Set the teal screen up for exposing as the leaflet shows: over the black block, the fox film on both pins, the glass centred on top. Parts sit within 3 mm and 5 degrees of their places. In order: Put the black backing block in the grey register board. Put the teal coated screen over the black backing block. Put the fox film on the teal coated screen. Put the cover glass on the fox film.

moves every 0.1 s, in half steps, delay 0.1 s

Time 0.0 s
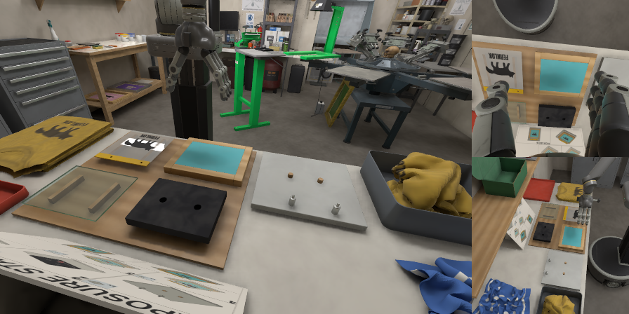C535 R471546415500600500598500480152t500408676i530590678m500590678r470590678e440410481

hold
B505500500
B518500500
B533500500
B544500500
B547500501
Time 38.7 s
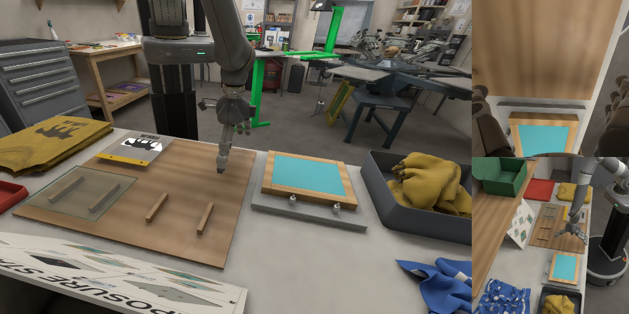C535 R496587393501600499524501597152t500381656i530617661m500618660r470618660e457431421

R398500528500500500500
R396500528
R398500528
R398500528500500502500
R397500526
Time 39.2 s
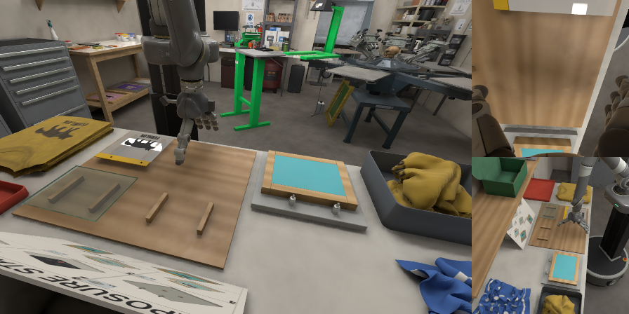C535 R466588401501600498524502597152t500381656i530617661m500618660r470618660e444425425

R396500528
R396500528498502500500
R396500528
R401500526
R409500524
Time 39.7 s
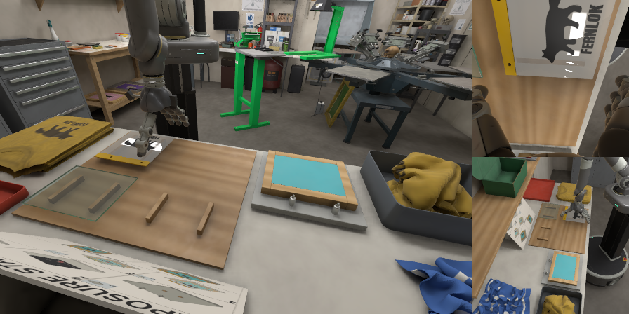C535 R437588409501600497525503597152t500381656i530617661m500618660r470618660e431421428

R421500521
R439500516500500502500
R455500513
R469500510
R482500505
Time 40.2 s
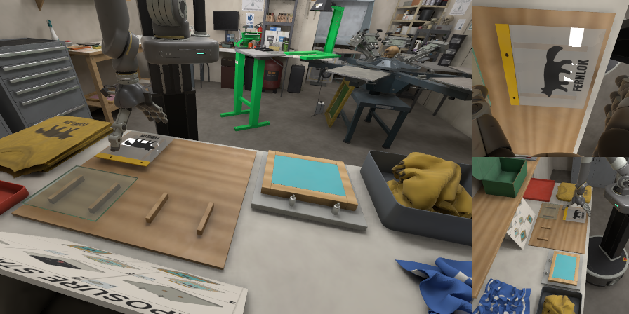C535 R418588414500600497524503597152t500381656i530617661m500618660r470618660e418421431

hold
R500500500
hold
hold
R500510494
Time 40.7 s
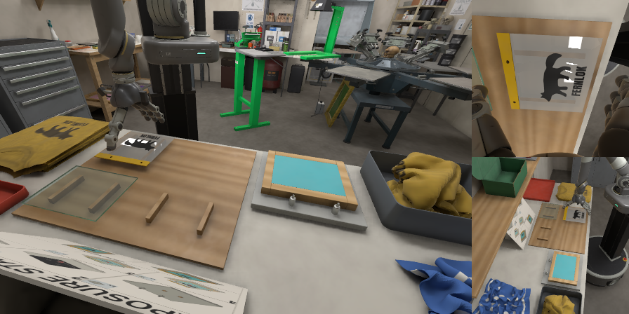C535 R415588415500600497525503597152t500381656i530617661m500618660r470618660e417421431

R499524490
R500536492
R500542496500500502500
R498540500
R500534500e540536464
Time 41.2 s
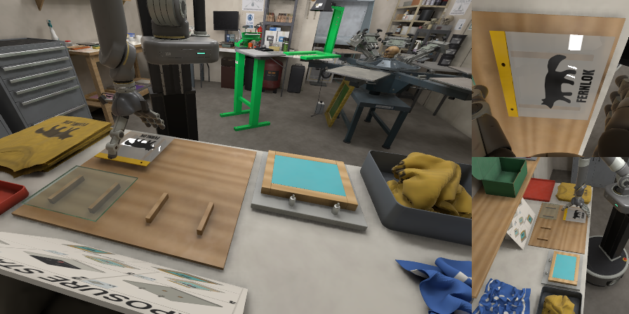C535 R415595414500600497525503597152t500381656i530617661m500618660r470618660e424428422

R498524500e526528474
R498516500e517518483
R502508500e509510491
R500502500e506504498
Re502500500
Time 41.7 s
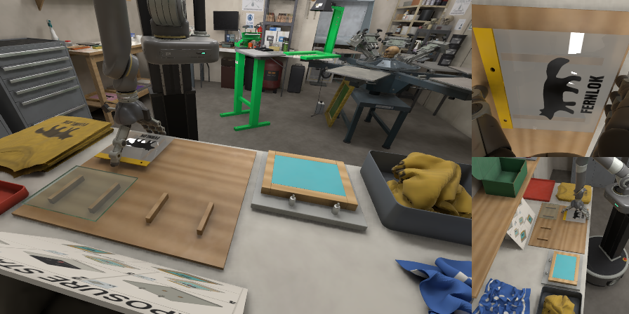C535 R415602414499600497525503597152t500381656i530617661m500618660r470618660e430435416

Rt500504504i500495503m500495503r500495503
Rt500505504i500494503m500494503r500494503
Rt500505505i500494503m500494503r500494503
Rt500505504i500495503m500495503r500495503
Rt500504504i500495504m500495504r500495504
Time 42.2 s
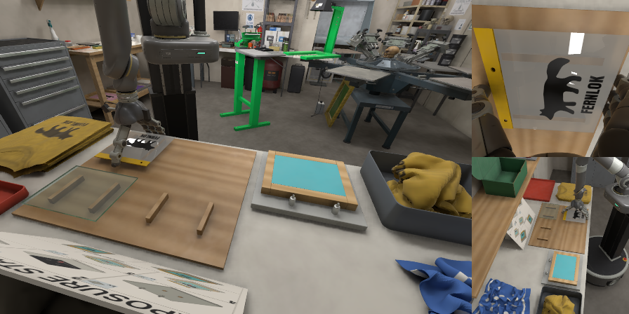C535 R415602414499600497525503597152t500384659i530612664m500613663r470613663e430435416

Rt500501500i500500501m500495504r500495504
Rt500502502i500499500m500500499r500500499
Rt500505503i500499500m500500499r500500499
Rm500501499
Rt500506504i500497502m500499501r500498501
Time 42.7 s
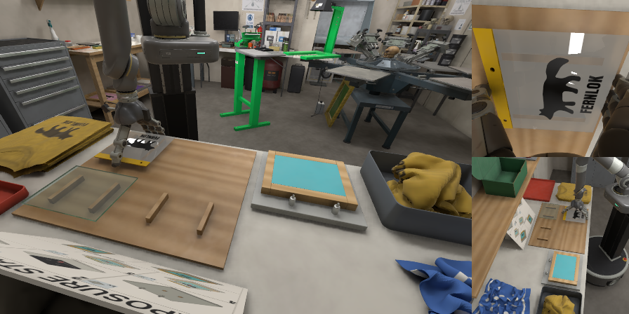C535 R415601414499600497525503597152t500386661i530611664m500611664r470611664e430434416

Rm500498502
Rm500497502r500497502
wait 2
R500500500
R500498500
R500494500
R500490500
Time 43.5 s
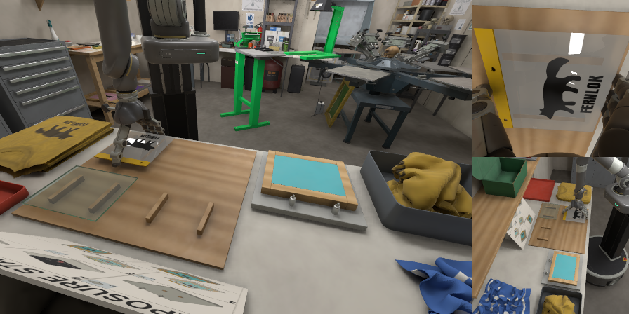C535 R415601414499600497524503597152t500386661i530610665m500611665r470611664e430434416

R500486500
R500482502
R500482500
R500486500
hold
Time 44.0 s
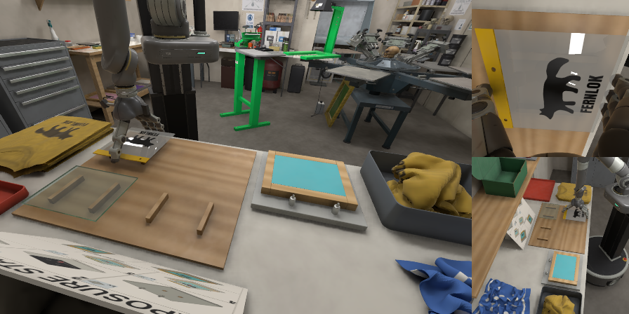C535 R415597414499600497524503597152t500386661i530610665m500611665r470611664e427430420

Rt500504502i500496502m500499500
hold
hold
R500486500
R502472500
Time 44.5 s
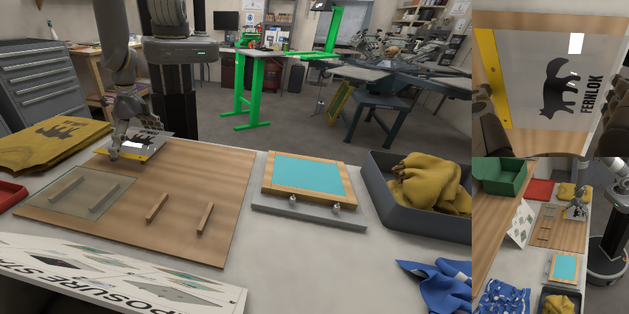C535 R415596414499600497525503597152t500386661i530610665m500611664r470611664e426429421

R510460499
R522452495
R545460485
R569474476
R590488468
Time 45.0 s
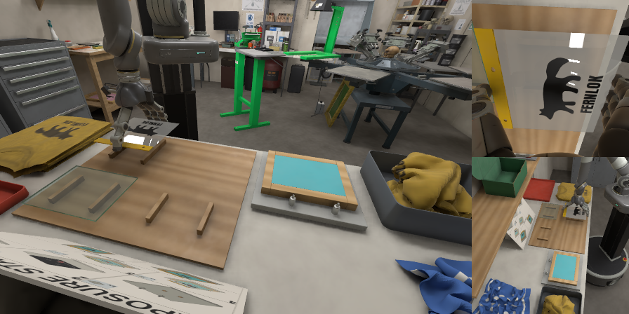C535 R422585411499600497525503597152t500386661i530610665m500611664r470611664e419420432

R598498468502500500500
R598502470e543512481
R598500466502500498500e541514481
R598500468
R600500468502500498500
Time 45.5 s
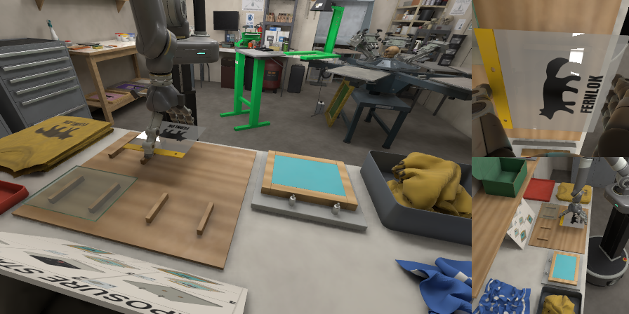C535 R449584402499600499525502597152t500386661i530610665m500611664r470611664e430421428

R598498466
R596498466502498498500
R598500468
R598500468502500500500
R600500468502500500500
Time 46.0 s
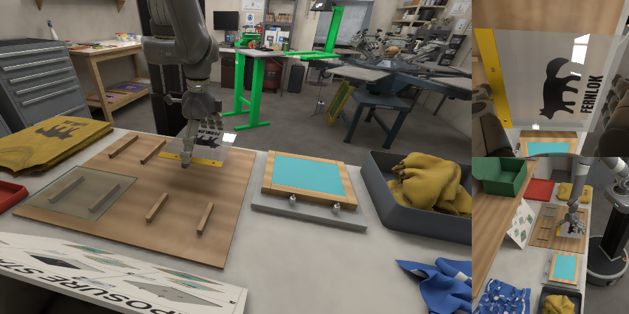C535 R477584393499600501525499597152t500386661i530610665m500611664r470611664e441427422

R598498466502500498500
R598498466
R596500468i500496503m500499501r500499501
R598500470502500498500
R600498468
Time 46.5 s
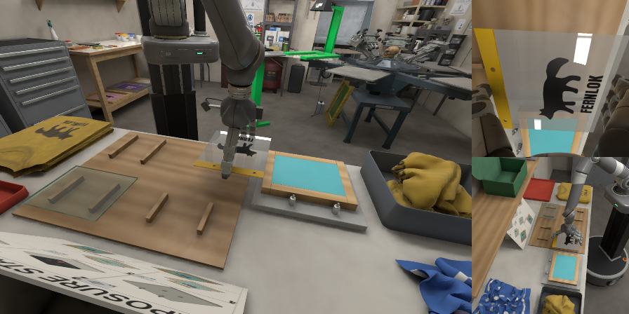C535 R505584383500600503525497597152t500386661i530610665m500611664r470611664e453436416

R598500466502500500500
R598500468
R596500468500500498500
R594498468500500498500
R586498471
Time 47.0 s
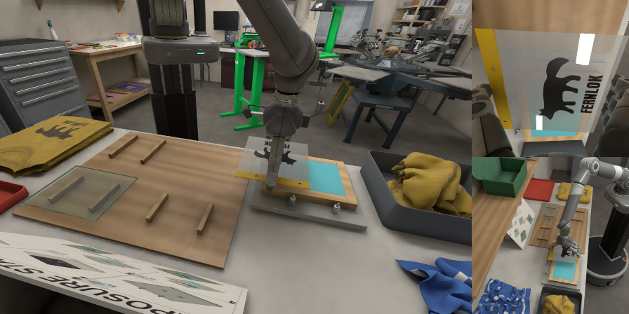C535 R532584374500600506525494597152t500386661i530610665m500611664r470611664e467450412

R577500475
R567502478
R557506480
R539516486
R525524490
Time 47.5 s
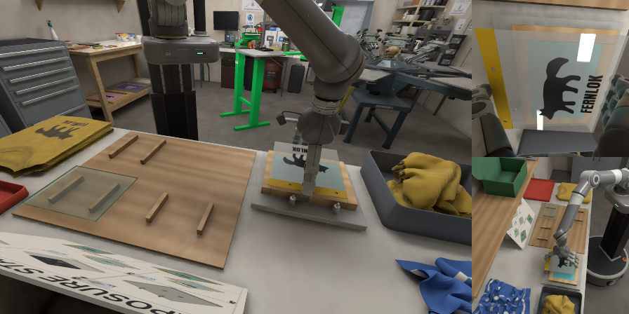C535 R551585368500600506525494597152t500386661i530610665m500611664r470611664e481464412

R512524495
R504518500
R500508500
hold
hold
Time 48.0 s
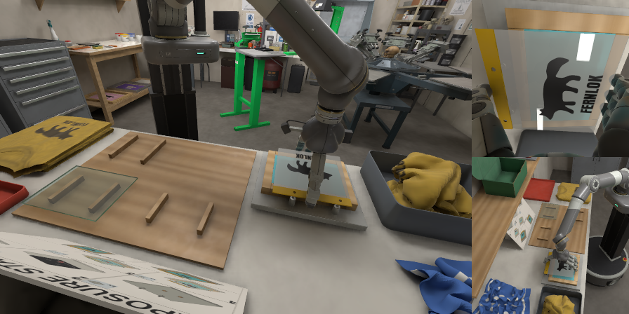C535 R554590367500600505525495597152t500386661i530610665m500611664r470611664e484470412

R500502500
R500506502500500502500
R500508504
R500510502502500502500
R498512500
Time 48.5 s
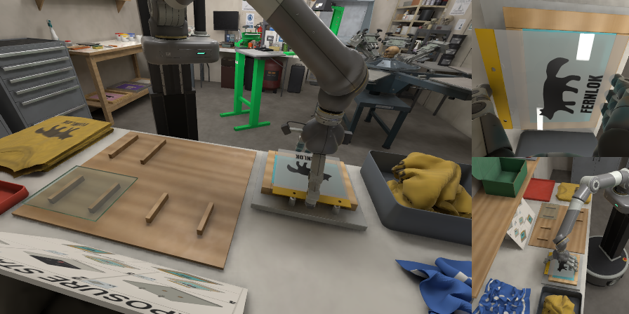C535 R554591367500600506525495597152t500386661i530610665m500611664r470611664e485471412

R498512500
R500508500
R500510500
R500508500
hold
